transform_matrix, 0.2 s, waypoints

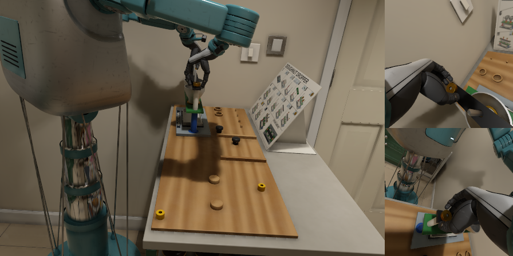R 388 -197 226, 0 0 -100, -27 96 0, 36, tips 15 21 124, 21 73 126, 4 73 125. L 565 -18 227, 0 -1 -100, -91 -41 1, 35, tips 15 -21 125, 21 -72 125, 4 -72 126. Base. Camera -442 -932 532, 68 61 -41, 69 -72 7
right matrix: -0.962 -0.275 -0.002 0.388 -0.275 0.962 -0.004 -0.197 0.002 -0.003 -1.000 0.226; gripper: 0.036; thumb: 0.015 0.021 0.124; index: 0.021 0.073 0.126; middle: 0.004 0.073 0.125
left matrix: 0.409 -0.913 -0.002 0.565 -0.913 -0.409 -0.009 -0.018 0.007 0.005 -1.000 0.227; gripper: 0.035; thumb: 0.015 -0.021 0.125; index: 0.021 -0.072 0.125; middle: 0.004 -0.072 0.126
base: 0.000 0.000 0.000

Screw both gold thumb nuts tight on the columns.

right matrix: -0.839 -0.544 0.000 0.388 -0.544 0.839 -0.004 -0.197 0.002 -0.003 -1.000 0.227; thumb: 0.015 0.022 0.124; index: 0.021 0.072 0.126
left matrix: 0.677 -0.736 -0.007 0.565 -0.736 -0.677 -0.004 -0.017 -0.001 0.008 -1.000 0.227; gripper: 0.036; thumb: 0.015 -0.022 0.125; index: 0.021 -0.071 0.125; middle: 0.004 -0.071 0.126
